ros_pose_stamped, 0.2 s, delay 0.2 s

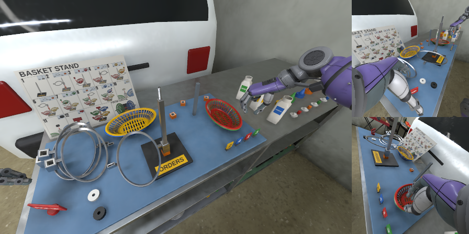R 515 -388 928, -4 2 -100, 56 83 -1, 21, tips 15 29 125, 23 65 125, 6 65 125, -10 41 66. L 314 331 948, -17 -47 -87, -94 35 0, 96, tips 15 12 123, 21 -106 124, 4 -106 125, -13 -107 122. Base. Head -11 44. Camera 180 -16 1273, 71 -14 -69, -19 -98 0
right_pose: {position: {x: 0.5147, y: -0.3885, z: 0.9280}, orientation: {x: -0.292, y: -0.956, z: -0.001, w: 0.022}}
right_gripper: {position: 0.0205}
right_thumb: {thumb_x: 0.0152, thumb_y: 0.0294, thumb_z: 0.1248}
right_index: {index_x: 0.0234, index_y: 0.0649, index_z: 0.1249}
right_middle: {middle_x: 0.0063, middle_y: 0.0650, middle_z: 0.1251}
right_ring: {ring_x: -0.0099, ring_y: 0.0406, ring_z: 0.0664}
left_pose: {position: {x: 0.3144, y: 0.3305, z: 0.9485}, orientation: {x: 0.553, y: -0.793, z: 0.148, w: 0.210}}
left_gripper: {position: 0.0960}
left_thumb: {thumb_x: 0.0151, thumb_y: 0.0120, thumb_z: 0.1231}
left_index: {index_x: 0.0211, index_y: -0.1057, index_z: 0.1242}
left_middle: {middle_x: 0.0040, middle_y: -0.1062, middle_z: 0.1253}
left_ring: {ring_x: -0.0125, ring_y: -0.1069, ring_z: 0.1215}
base: {forward: 0.0000, left: 0.0000, turn_left: 0.000}
head: {pan: -0.195, tilt: 0.760}

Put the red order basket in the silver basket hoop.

right_pose: {position: {x: 0.5435, y: -0.3935, z: 0.8880}, orientation: {x: -0.237, y: -0.971, z: 0.001, w: -0.002}}
right_thumb: {thumb_x: 0.0153, thumb_y: 0.0291, thumb_z: 0.1249}
right_index: {index_x: 0.0234, index_y: 0.0650, index_z: 0.1249}
right_middle: {middle_x: 0.0063, middle_y: 0.0653, middle_z: 0.1251}
right_ring: {ring_x: -0.0099, ring_y: 0.0406, ring_z: 0.0665}
left_pose: {position: {x: 0.3142, y: 0.3306, z: 0.9486}, orientation: {x: 0.553, y: -0.793, z: 0.148, w: 0.210}}
base: {forward: -0.0001, left: 0.0001, turn_left: 0.000}
